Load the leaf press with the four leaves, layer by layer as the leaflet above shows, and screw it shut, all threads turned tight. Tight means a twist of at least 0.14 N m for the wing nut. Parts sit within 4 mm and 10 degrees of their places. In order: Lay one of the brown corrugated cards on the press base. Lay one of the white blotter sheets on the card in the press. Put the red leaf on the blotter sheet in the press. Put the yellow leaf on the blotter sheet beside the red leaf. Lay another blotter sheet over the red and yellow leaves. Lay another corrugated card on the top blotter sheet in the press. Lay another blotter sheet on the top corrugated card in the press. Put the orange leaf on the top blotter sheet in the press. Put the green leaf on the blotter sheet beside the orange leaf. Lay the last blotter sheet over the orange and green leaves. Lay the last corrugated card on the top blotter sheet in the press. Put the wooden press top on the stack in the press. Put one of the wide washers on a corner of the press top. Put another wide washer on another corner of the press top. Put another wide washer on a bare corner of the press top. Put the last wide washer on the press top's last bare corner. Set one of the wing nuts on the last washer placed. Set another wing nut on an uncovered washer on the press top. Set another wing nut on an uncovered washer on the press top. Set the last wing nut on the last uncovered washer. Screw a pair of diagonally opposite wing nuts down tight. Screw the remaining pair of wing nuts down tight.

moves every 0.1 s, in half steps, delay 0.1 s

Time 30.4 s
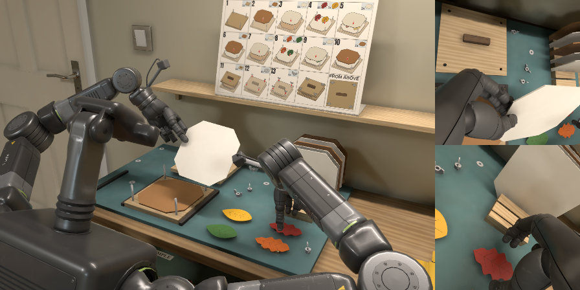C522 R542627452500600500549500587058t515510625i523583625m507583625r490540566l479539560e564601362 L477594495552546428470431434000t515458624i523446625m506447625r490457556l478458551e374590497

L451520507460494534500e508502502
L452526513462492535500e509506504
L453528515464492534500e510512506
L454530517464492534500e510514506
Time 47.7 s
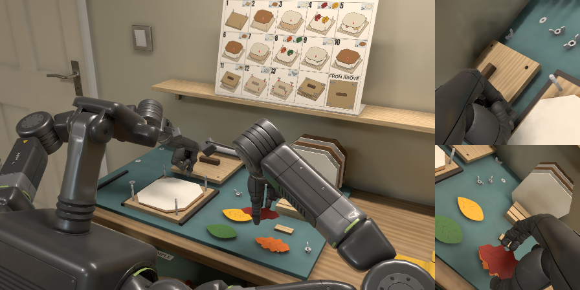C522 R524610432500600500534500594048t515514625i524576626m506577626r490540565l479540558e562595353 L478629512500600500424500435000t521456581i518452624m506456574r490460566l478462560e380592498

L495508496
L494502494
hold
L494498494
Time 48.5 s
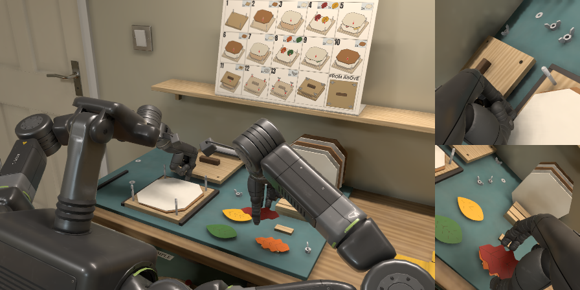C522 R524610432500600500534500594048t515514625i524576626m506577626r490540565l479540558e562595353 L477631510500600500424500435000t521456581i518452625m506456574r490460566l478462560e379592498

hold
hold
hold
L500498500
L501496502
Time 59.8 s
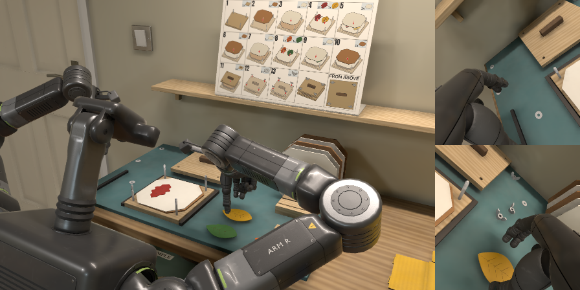C522 R513627468500600501546500589060t515509625i524584626m506584626r491540566l479539559e556586388 L430603511500600500450500413096t515512623i524394624m506394625r490460566l479461560e346587485

R508502493
hold
R499498498499500498500
hold
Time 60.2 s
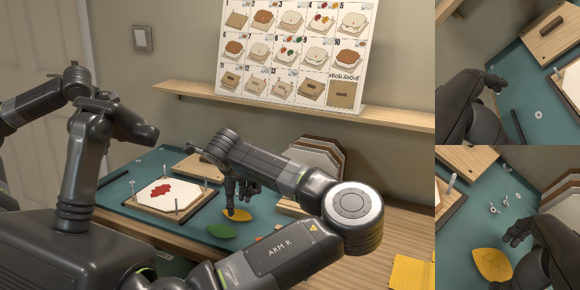C522 R514628468500600500549500587060t515509625i524584626m506584626r491540566l479539559e556586388 L430603511500600500450500413096t515512623i524394624m506394625r490460566l479461560e346587485

hold
R499504498
R499510498
R498516501500498500500
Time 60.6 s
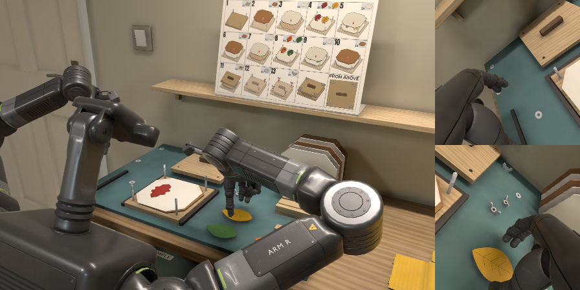C522 R514629468500600500549500587060t515509625i524584626m506584626r491540566l479539559e556587388 L430603511500600500450500413096t515512623i524394624m506394625r490460566l479461560e346587485

R498518501
R499520498
R499516498
R501512497
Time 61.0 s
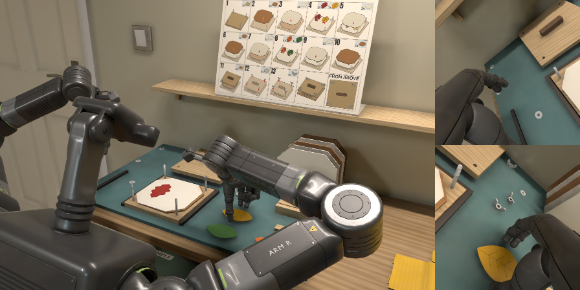C522 R513633468500600500548500588060t515509625i524584626m506584626r491540566l479539559e557589389 L430603511500600500450500413096t515512623i524394624m506394625r490460566l479461560e346587485

R501508497
R501504497
hold
hold
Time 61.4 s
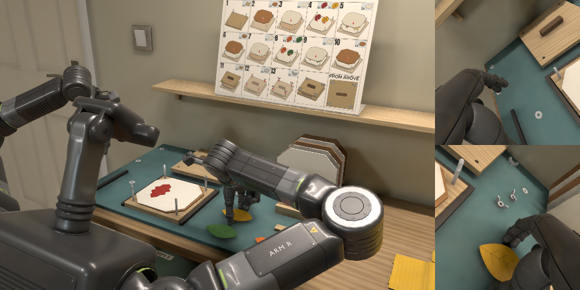C522 R514634468500600500548500588060t515509625i524584626m506584626r491540566l479539559e557589389 L430603511500600500450500413096t515512623i524394624m506394625r490460566l479461560e346587485

hold
hold
Rt500501500i500497500m500496500
Rt500502500i500496500m500495500
Ri500495500m500494500
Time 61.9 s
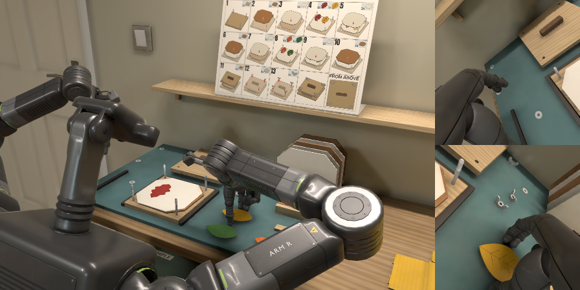C522 R514634468500600500548500588058t515509625i524583626m506582626r491540566l479539559e557589389 L430603511500600500450500413096t515512623i524394624m506394625r490460566l479461560e346587485

Ri500495500m500494500
R499498498t500502500i500495500m500494500
Ri500495500m500494500
Rt500498499i500495499m500499499
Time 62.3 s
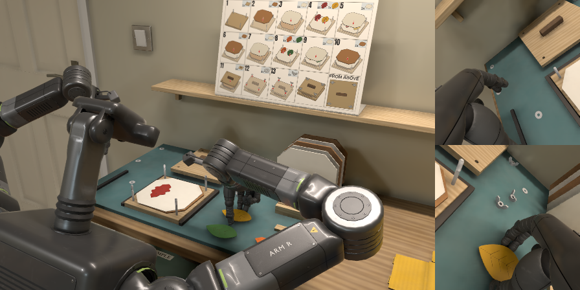C522 R513634468500600500548500588050t515511625i524576626m506575626r491540566l479539559e557589389 L430603511500600500450500413096t515512623i524394624m506394625r490460566l479461560e346587485

Ri500494500
hold
Rt500502500i500501500m500498500
R499496498r500500499
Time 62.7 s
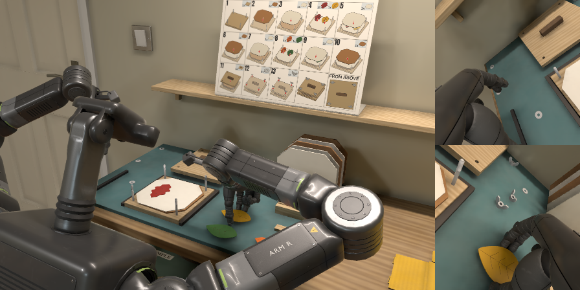C522 R513634468500600500548500588051t515508624i524571626m506575625r491540566l479539559e557589389 L430603511500600500450500413096t515512623i524394624m506394625r490460566l479461560e346587485

R499494498t501504500i500501500m500497500l500500499
R499488498500496500500i500499500
R494482501500490500500
R485480506500482500500t500502500
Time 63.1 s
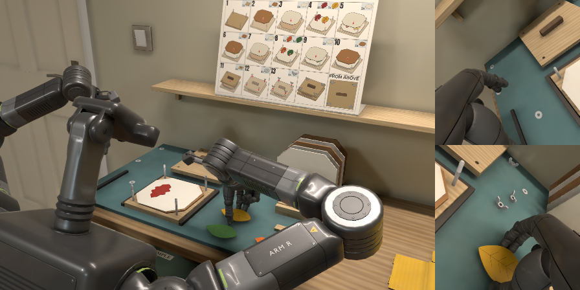C522 R513633468500600500546500589049t515509624i524573626m506573625r491540565l479539558e557589389 L430603511500600500450500413096t515512623i524394624m506394625r490460566l479461560e346587485

R470482512500468500500t499502500
R460482515501456502500e498502508
R453482519501446502500e496504514
R452482520500442500500e498508517
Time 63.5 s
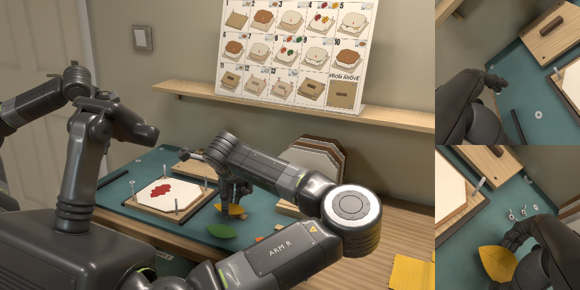C522 R507629471500600500523500597049t515509624i524573625m506573625r491540565l479539558e556589390 L430603511500600500450500413096t515512623i524394624m506394625r490460566l479461560e346587485

R450484521500442500500e496512525
R450486521501442502500e495514528
R450486521501442502500
R450484521503442501500
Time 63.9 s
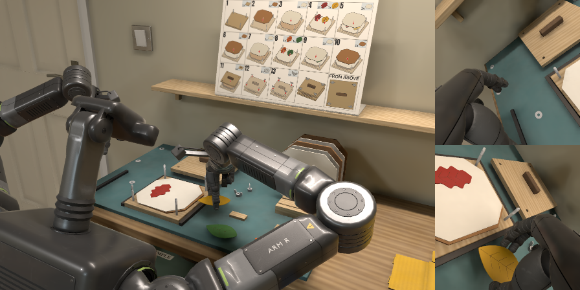C522 R496627476500600499481501598049t515509624i524573625m506573625r491540565l479539558e555591397 L430604511500600500450500413096t515512623i524394624m506394625r490460566l479461560e346587485

R450482521502442499500
R451484519500442500500
R451486519500442500500
R452486520501444502500e470514556
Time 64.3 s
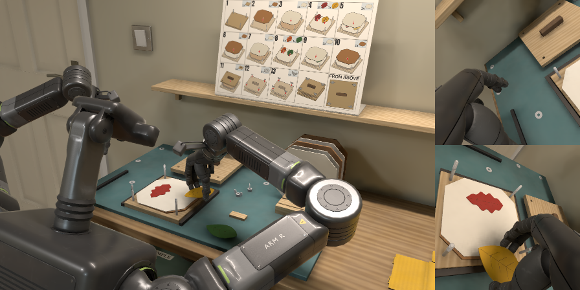C522 R486623481500600500442500582049t515509624i524573625m506573625r491540565l479539558e551595407 L430603511500600500450500413096t515512623i524394624m506394625r490460566l479461560e346587485

R453486519501446502500
R459486516500452500500
R469488510502464499500
R482492505503478501500
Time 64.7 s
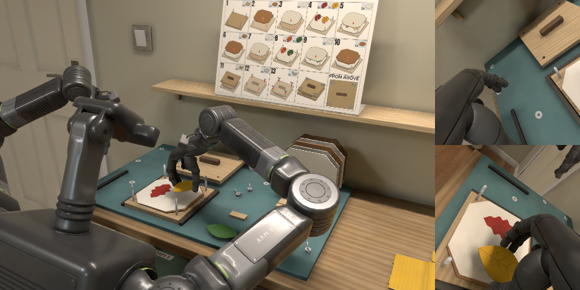C522 R476621485500600499417500555049t515509624i524573625m506573625r491540565l479539558e544597417 L430603511500600500450500413096t515512623i524394624m506394625r490460566l479461560e346587485

R494496501501490502500
hold
hold
hold
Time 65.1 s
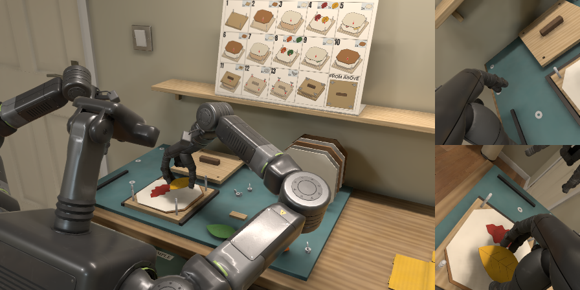C522 R475621486499600500413499549049t515509624i524573625m506573625r491540565l479539558e543597419 L430603511500600500450500413096t515512623i524394624m506394625r490460566l479461560e346587485

hold
R499504498500498500500
R499512498
R497522499499496498500
R497526499
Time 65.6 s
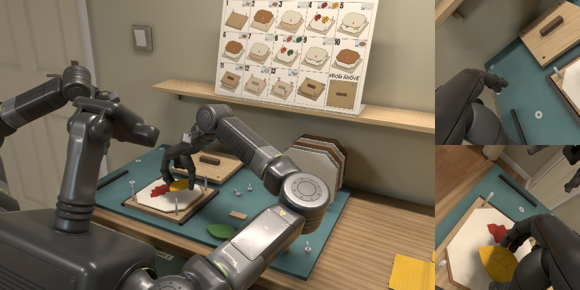C522 R474623486500600500412500548049t515509624i524573625m506573625r491540565l479539558e543599419 L430603511500600500450500413096t515512623i524394624m506394625r490460566l479461560e346588485

R496524497502498499500
R500516496
R501510497
R501508497
